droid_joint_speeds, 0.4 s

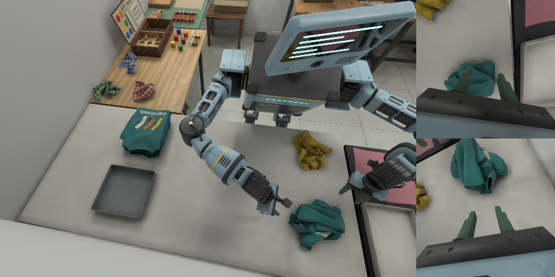R joints 119 24 -86 83 -77 63 -24, 579 4 918, 4 54 -84, 99 -15 -5, 42. L joints 121 61 -85 114 91 -89 26, 491 286 918, 10 -7 -99, 46 89 -2, 52. Torso joints 358. Base. Camera 800 -201 1741, -50 -12 -86, -18 98 -3

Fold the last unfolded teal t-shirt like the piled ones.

[-0.13, -0.14, 0.13, -0.27, 0.11, -0.04, -0.51, 0.62, -0.14, 0.01, -0.02, -0.04, -0.13, 0.19, 0.27, 0.53, 0.000, 0.000, 0.000, 0.000]
